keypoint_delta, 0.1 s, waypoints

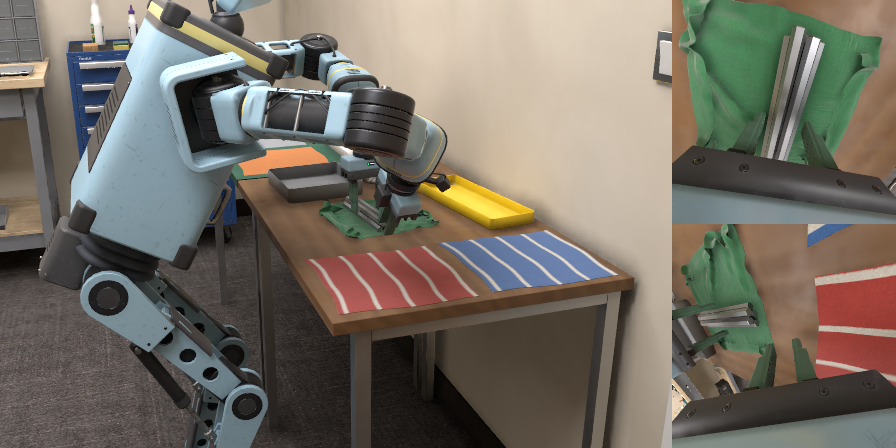R 98 549 1531, -21 85 49, 32 53 -78, 23. L 64 570 1717, 1 100 0, -92 0 -38, 52. Base. Camera 1381, 0 34 94, 100 1 0

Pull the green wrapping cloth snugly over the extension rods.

R500499501500501500500501499 L500480500504500502496500498 B500500500
